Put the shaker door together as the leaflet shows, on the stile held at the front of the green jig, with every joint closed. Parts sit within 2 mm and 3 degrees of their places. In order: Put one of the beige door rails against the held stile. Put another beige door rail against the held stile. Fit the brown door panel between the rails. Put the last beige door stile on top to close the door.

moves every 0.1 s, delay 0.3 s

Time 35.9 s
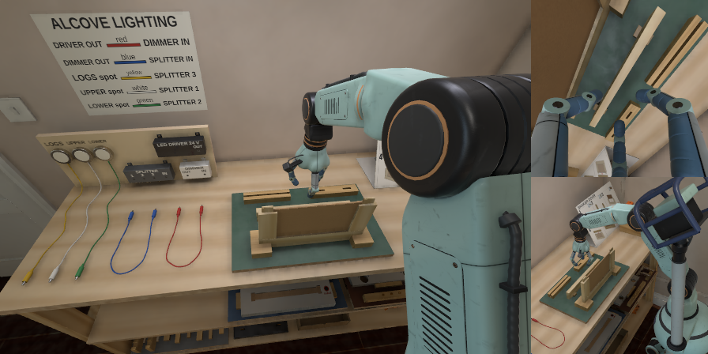C544 R531636368500600499491501600055t500464647i531517647m469518647e542535290

R500509499
R500503500
hold
hold
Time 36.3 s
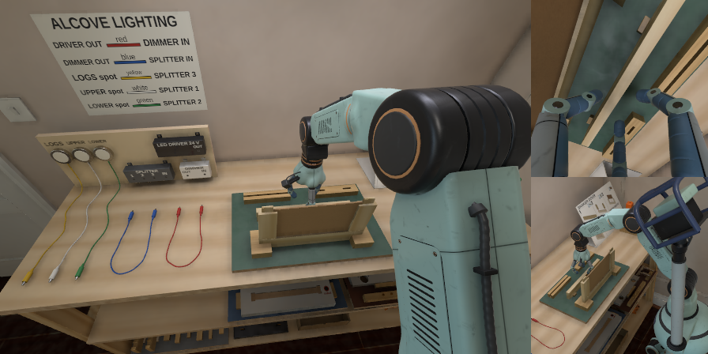C544 R531646367500600499491501600055t500464647i531517647m469518647e542538294

hold
R500505500t500512500i489494500m511494500
R500511500
R500520500t500512500i489494500m511493500
R500527499t500502500i497498499m504498499
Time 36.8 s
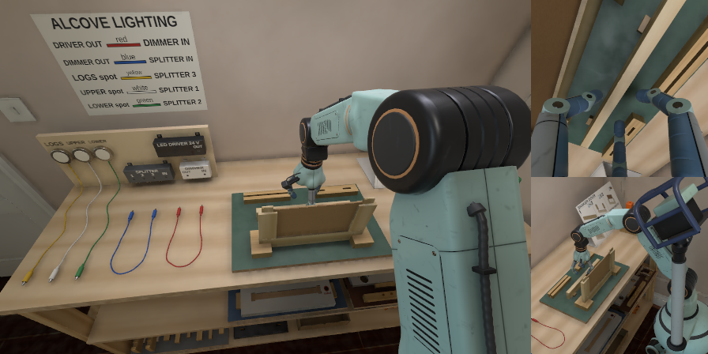C544 R531646368500600500491500600055t500465647i530517647m469518647e542538294

R500523500t500506498i493496497m508495497
R500515500t500502499i498499499m503498499
Rt500505498i495497498m506496498
Rt500508497i493495497m507495497
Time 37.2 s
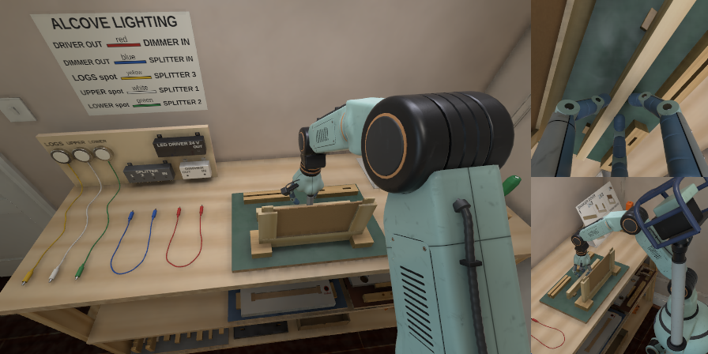C544 R531655367500600499491501600030t500477647i520511646m480511647e541542298

R500501500t500509497i492494496m508494496
hold
Ri496494498m504494497
Rm502493498
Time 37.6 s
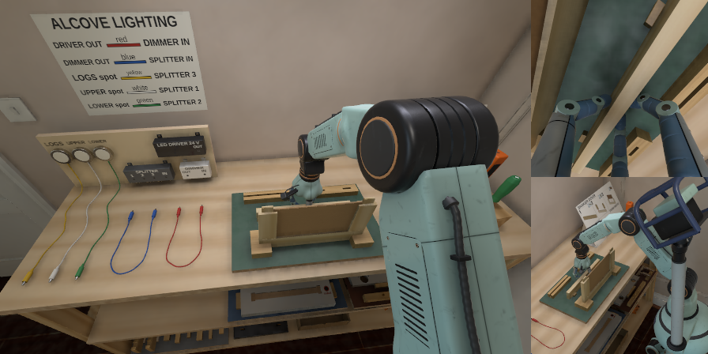C544 R531658367500600500491500600021t500479646i514510645m486510645e541543298

Ri498494499
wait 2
R500495500i499493498m501493498
R500487500
R500473500i495496497m505495497
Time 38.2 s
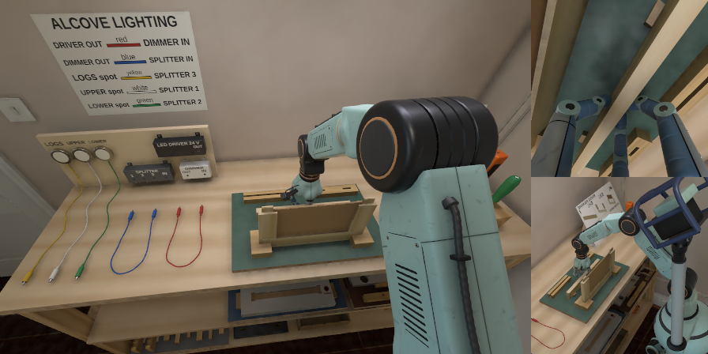C544 R531658367500600500491500600019t500479646i513509644m488509644e541543298

R500462500
R500455499
R500450498
R501448498499499500500i498495498
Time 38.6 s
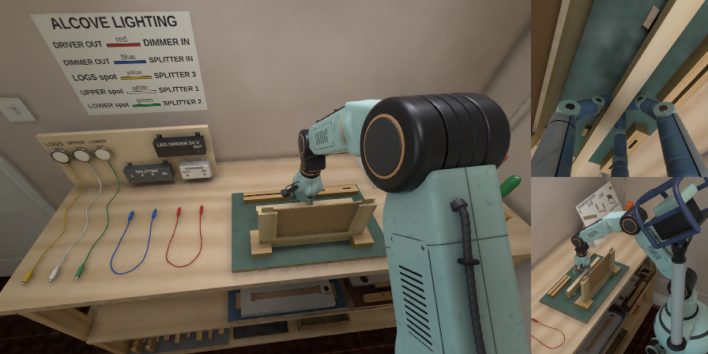C544 R531650367500600500491500600018t500478646i512509644m488509644e542539294

R501449497498500500500
R500449495497500500500
R500450492
R502458484498500499500
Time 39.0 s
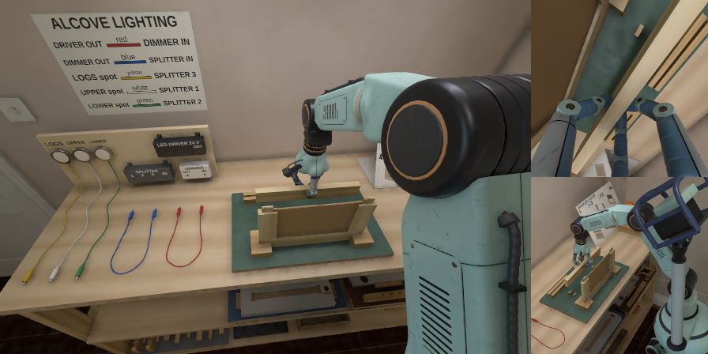C544 R531628367499600499491501600017t500479646i511509644m489509644e543532286

R503465474
R503479464499500500500
R504491458
R504500463
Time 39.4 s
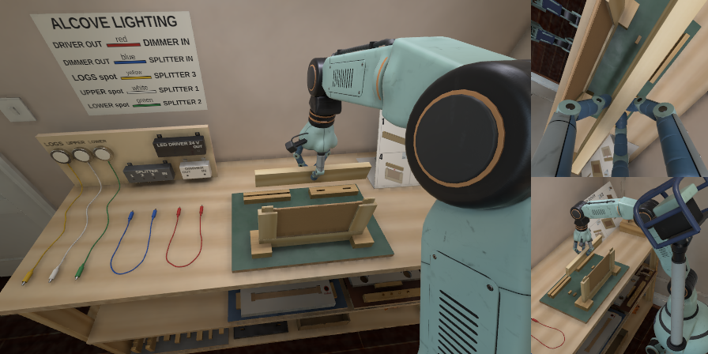C544 R532608361500600497491503600017t500479646i511509644m489509644e544526277

R503505474
R501507486
R500507495
R500505499
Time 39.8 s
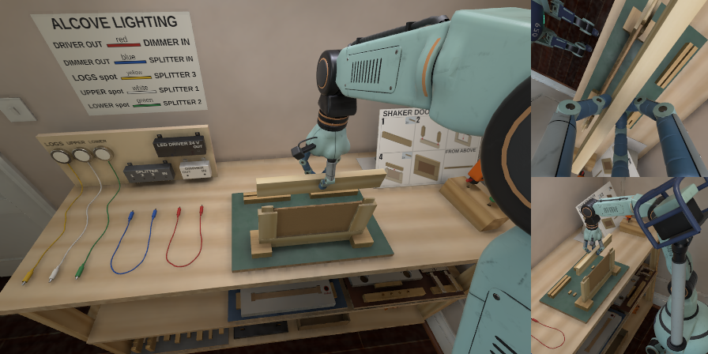C544 R533605345500600497491503600017t500478646i511509644m489509644e546519263

hold
hold
hold
hold
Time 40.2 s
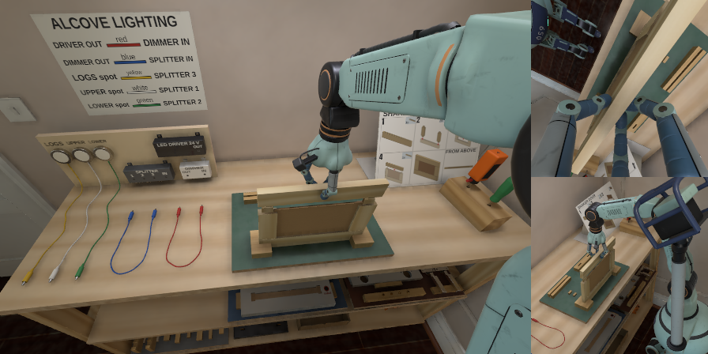C544 R533607342500600496491504599017t500478646i511509644m489509644e546519263

R500500501498500500500
R500501501496500501500
R500503501
R500504501499499500500
R500505500
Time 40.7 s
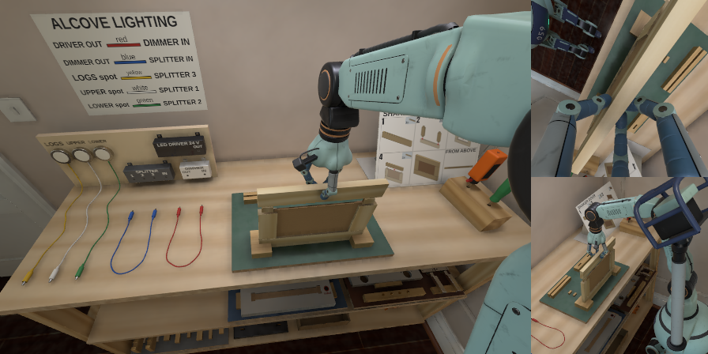C544 R533607343500600494491506599017t500478646i511509644m489509644e546520265

R500505500
R500505500
R500505500
R500505500
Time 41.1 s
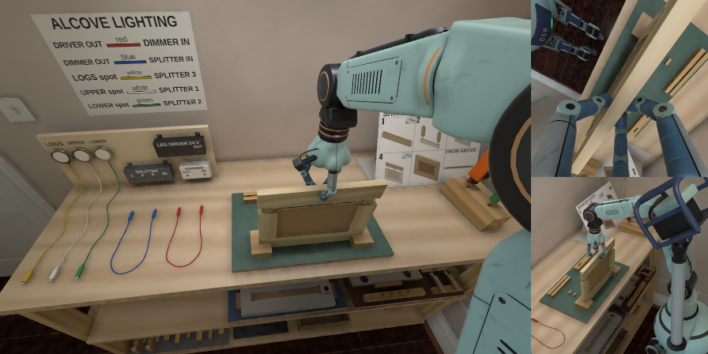C544 R533609343499600492490508599017t500478646i511509644m489509644e546520266

R500505500
R500504500
R500504500
R500505500
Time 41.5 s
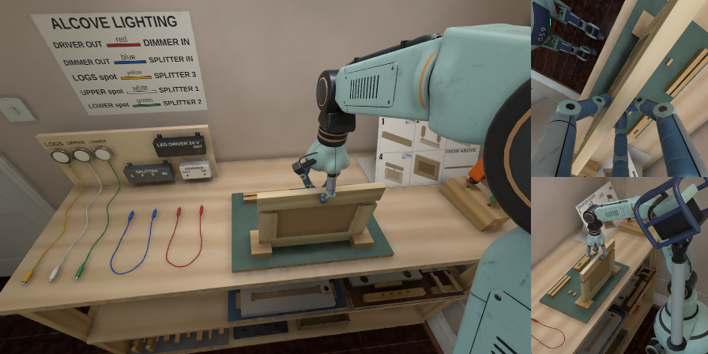C544 R533612343499600492490508599017t500478646i511509644m489509644e546520267

R500505500
R500505500
R500505500
R500504500
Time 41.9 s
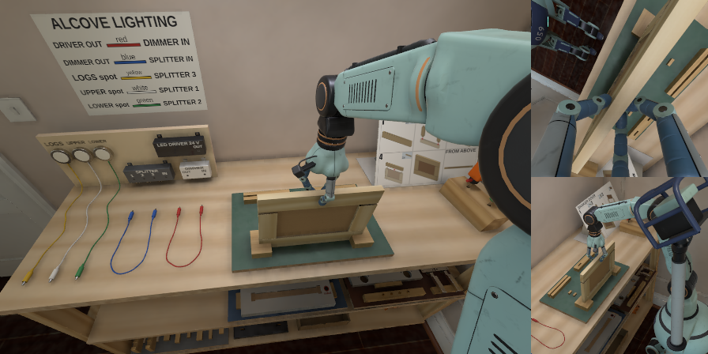C544 R533614343499600492490508599017t500478646i511509643m489509644e546521267

hold
hold
R500503500t500506498i498497499m502497499
Rt500502500i499499500m501499500
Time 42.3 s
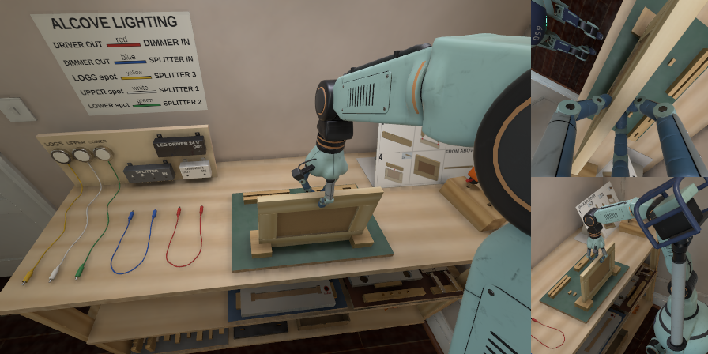C544 R533616343499600492490508599016t500479646i510509643m490509643e546521268

Rt500499500i501500500m499500500
Rt500497499i504501500m496501500
Rt500495499i506502500m494502500
R500499500t500483499i521510502m479510502
R500493500t500484500i521510503m478510503
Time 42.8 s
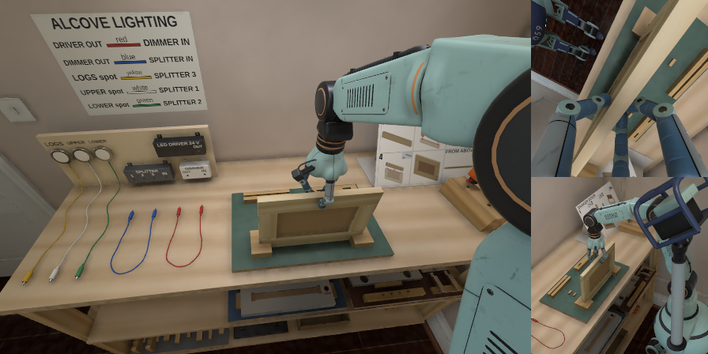C544 R533616343499600492490508599019t500476647i511510643m490510643e546521268

R500485499
R500473499i509503501
R502463497i504501501
R507460488
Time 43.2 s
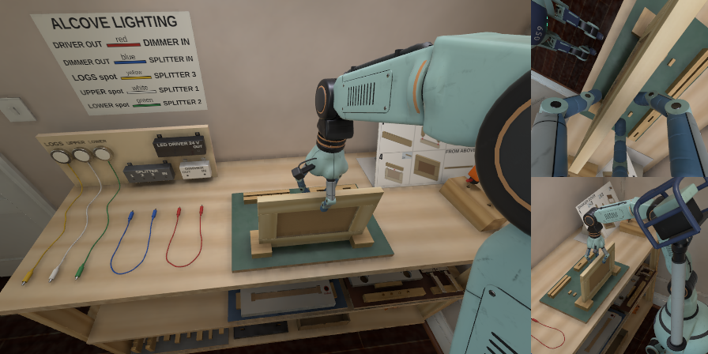C544 R533613343499600492490508599059t500460646i531519646m469519646e546520267

R512466478m499500500
R517474469499501500500
R518482467
R514488475
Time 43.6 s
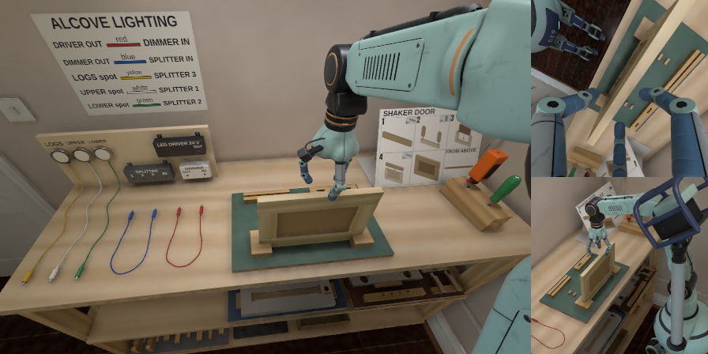C544 R536597338499600493490507599064t500459646i535520647m466520646e547517257

R509493484
R504498493
hold
hold
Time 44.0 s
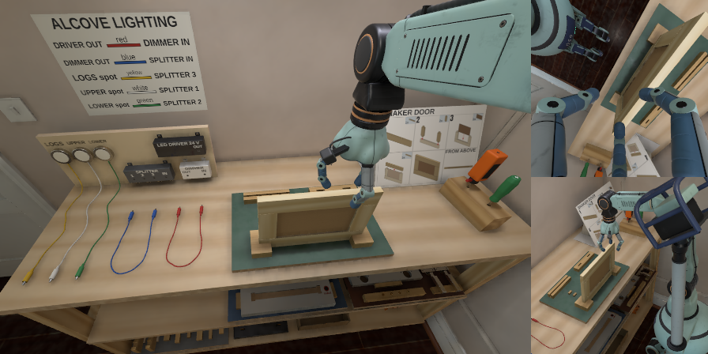C544 R542591327499600492491508599064t500459646i535520647m466520646e549514246

hold
hold
hold
hold
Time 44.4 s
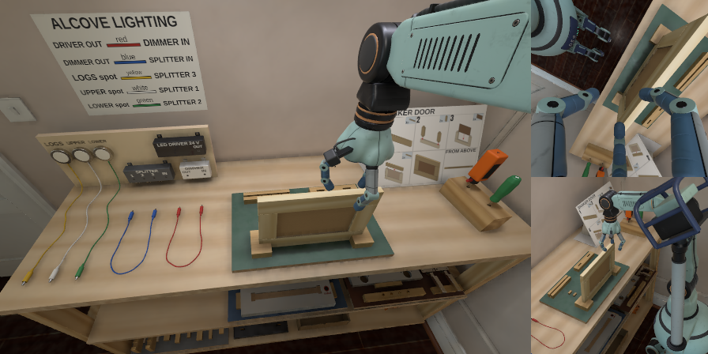C544 R542591326499600492491508599064t500459646i535520647m466520646e549514245

hold
hold
hold
hold
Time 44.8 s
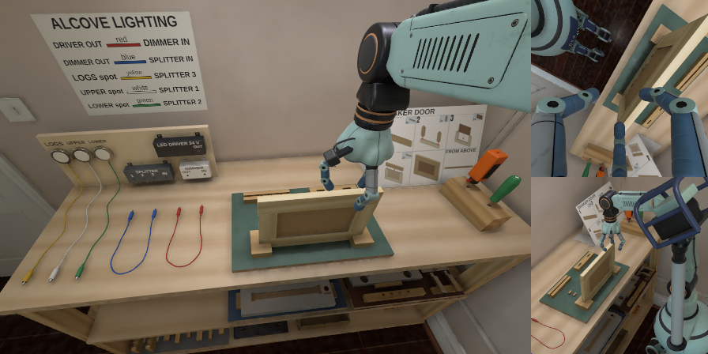C544 R542591326499600492491508599064t500459646i535520647m466520646e549514246

hold
hold
hold
hold
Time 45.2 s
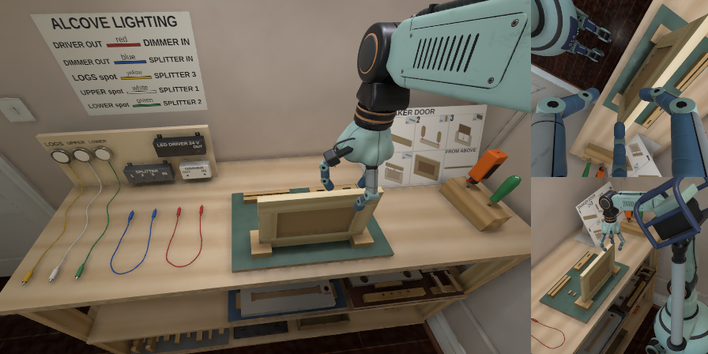C544 R542591326499600492491508599064t500459646i535520647m466520646e549514246

done
